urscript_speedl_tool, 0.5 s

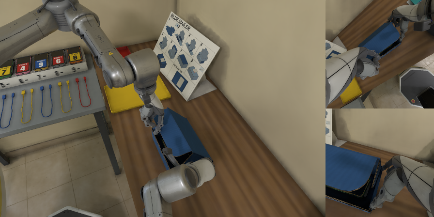R 104 707 364, -14 91 40, 95 1 32, 74, tips 9 -12 132, 16 110 135, 7 47 80, -11 44 71. L -80 579 449, -55 81 -21, -75 -59 -30, 0, tips 27 -85 101, 31 -115 132, 5 -44 70, -11 -41 63. Base. Camera 795, 0 74 68, 100 1 0

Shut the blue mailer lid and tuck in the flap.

speedl(in_tool([0.001, 0.000, 0.000, 0.00, 0.00, 0.00]), a=5) # right
rq_move(110) # right
set_thumb([0.000, 0.000, 0.000]) # right
set_index([0.000, 0.000, 0.000]) # right
set_middle([0.000, 0.000, 0.000]) # right
set_ring([0.000, 0.000, 0.000]) # right
speedl(in_tool([0.002, -0.075, 0.087, 0.26, 0.01, 0.01]), a=5) # left
rq_move(255) # left
set_thumb([0.000, 0.000, 0.000]) # left
set_index([-0.001, -0.006, -0.003]) # left
set_middle([0.000, 0.000, 0.000]) # left
set_ring([0.000, 0.000, 0.000]) # left
set_base([0.000, 0.000, 0.000])
